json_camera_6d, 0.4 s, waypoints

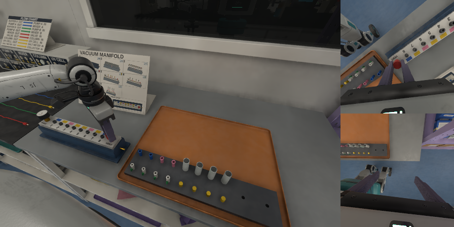R 389 106 75, 0 74 67, 89 30 -34, 128. L -229 83 547, 0 74 67, -68 -49 54, 26. Base. Head 27 42. Camera 534, 0 -74 -67
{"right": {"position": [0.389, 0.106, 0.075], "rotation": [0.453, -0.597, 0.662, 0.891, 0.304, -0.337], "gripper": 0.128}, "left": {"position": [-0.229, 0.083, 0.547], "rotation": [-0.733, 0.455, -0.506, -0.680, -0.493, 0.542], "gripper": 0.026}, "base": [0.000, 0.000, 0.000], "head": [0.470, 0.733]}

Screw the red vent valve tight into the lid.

{"right": {"position": [0.389, 0.106, 0.075], "rotation": [0.454, -0.597, 0.662, 0.891, 0.304, -0.337], "gripper": 0.128}, "left": {"position": [-0.229, 0.083, 0.547], "rotation": [-0.709, 0.471, -0.524, -0.705, -0.477, 0.524], "gripper": 0.039}, "base": [0.000, 0.000, 0.000], "head": [0.472, 0.733]}
